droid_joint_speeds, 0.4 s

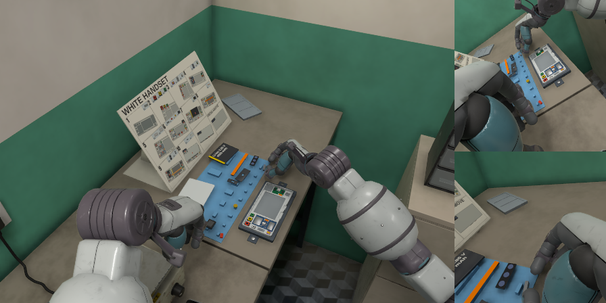R joints 21 25 27 112 7 -68 80, 639 -631 18, 67 12 -73, 17 -99 -1, 11, tips 24 36 133, 26 81 135, 9 54 92. L joints 81 11 -52 98 70 -85 -20, 641 -190 154, 0 0 -100, -2 100 0, 30, tips 21 -33 153, 30 -83 155, 6 -83 154. Torso joints 465. Base. Camera 368 145 786, 35 -66 -66, -88 -47 0

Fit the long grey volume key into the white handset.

[0.04, -0.01, -0.03, -0.05, -0.03, 0.02, 0.00, 0.90, 0.000, 0.000, 0.000, 0.000, 0.000, 0.000, 0.000, 0.000, 0.000, 0.00, 0.00, 0.00, 0.00, 0.00, 0.00, 0.00, 0.75, 0.000, 0.000, 0.000, 0.000, 0.000, 0.000, 0.000, 0.000, 0.000, 0.000, 0.000, 0.000, 0.000]
